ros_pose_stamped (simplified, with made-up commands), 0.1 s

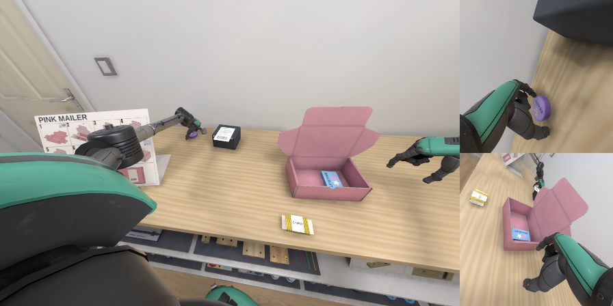R 648 -189 138, 6 9 -99, 10 99 9, 46, tips 15 5 125, 15 89 126, 6 43 74, -10 41 66, -21 39 59. L 575 674 15, -8 49 -87, -99 -17 0, 48, tips 15 -4 124, 15 -90 125, 6 -43 75, -10 -40 66, -21 -39 59. Base. Head 35 37. Camera 109 50 495, 60 46 -65, 57 -82 -5
right_pose: {position: {x: 0.6476, y: -0.1887, z: 0.1376}, orientation: {x: 0.050, y: 0.997, z: 0.044, w: 0.026}}
right_gripper: {position: 0.0462}
right_thumb: {thumb_x: 0.0151, thumb_y: 0.0048, thumb_z: 0.1245}
right_index: {index_x: 0.0152, index_y: 0.0886, index_z: 0.1256}
right_middle: {middle_x: 0.0062, middle_y: 0.0434, middle_z: 0.0740}
right_ring: {ring_x: -0.0101, ring_y: 0.0406, ring_z: 0.0656}
right_little: {little_x: -0.0211, little_y: 0.0394, little_z: 0.0593}
left_pose: {position: {x: 0.5747, y: 0.6743, z: 0.0155}, orientation: {x: -0.739, y: 0.624, z: 0.193, w: 0.166}}
left_gripper: {position: 0.0482}
left_thumb: {thumb_x: 0.0147, thumb_y: -0.0035, thumb_z: 0.1243}
left_index: {index_x: 0.0152, index_y: -0.0902, index_z: 0.1253}
left_middle: {middle_x: 0.0063, middle_y: -0.0433, middle_z: 0.0745}
left_ring: {ring_x: -0.0098, ring_y: -0.0399, ring_z: 0.0660}
left_little: {little_x: -0.0210, little_y: -0.0395, little_z: 0.0593}
base: {forward: 0.0000, left: 0.0000, turn_left: 0.000}
head: {pan: 0.615, tilt: 0.641}

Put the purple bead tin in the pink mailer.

right_thumb: {thumb_x: 0.0151, thumb_y: 0.0043, thumb_z: 0.1245}
right_index: {index_x: 0.0153, index_y: 0.0891, index_z: 0.1255}
right_middle: {middle_x: 0.0063, middle_y: 0.0439, middle_z: 0.0735}
right_ring: {ring_x: -0.0102, ring_y: 0.0406, ring_z: 0.0658}
right_little: {little_x: -0.0215, little_y: 0.0394, little_z: 0.0587}
left_pose: {position: {x: 0.5749, y: 0.6742, z: 0.0154}, orientation: {x: -0.739, y: 0.624, z: 0.193, w: 0.166}}
left_gripper: {position: 0.0348}
left_thumb: {thumb_x: 0.0147, thumb_y: -0.0142, thumb_z: 0.1243}
left_index: {index_x: 0.0153, index_y: -0.0795, index_z: 0.1253}
left_middle: {middle_x: 0.0063, middle_y: -0.0433, middle_z: 0.0744}
left_ring: {ring_x: -0.0098, ring_y: -0.0399, ring_z: 0.0656}
left_little: {little_x: -0.0216, little_y: -0.0395, little_z: 0.0597}
head: {pan: 0.612, tilt: 0.641}
